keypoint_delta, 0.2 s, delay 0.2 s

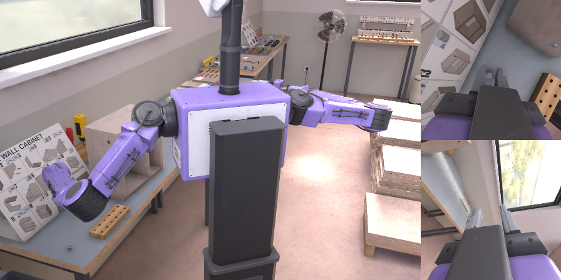R 196 474 1570, -89 1 46, -1 -100 0, 42. L -509 821 1195, 2 87 50, 100 0 -3, 24. Base. Camera 1663, 0 42 91, 100 -1 0

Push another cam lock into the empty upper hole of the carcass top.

R500500500 L501518500498501501498500500
